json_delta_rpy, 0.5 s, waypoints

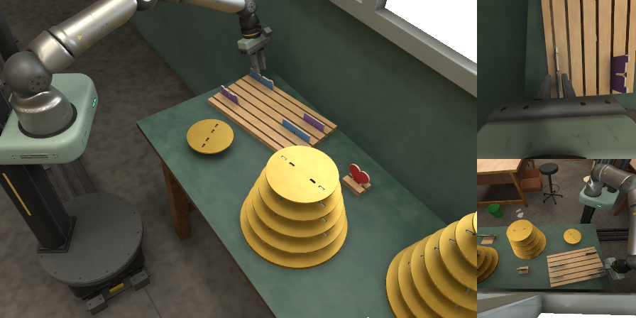R 683 324 83, 23 -25 -94, -74 -67 0, 20. Base. Camera 563 -940 1054, 2 65 -76, 100 -3 0

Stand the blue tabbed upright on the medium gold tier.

{"arm": {"position": {"x": -3.4, "y": -1.5, "z": -35.0}}, "base": {"forward": 0.1, "left": 0.0, "turn_left": 0.0}}
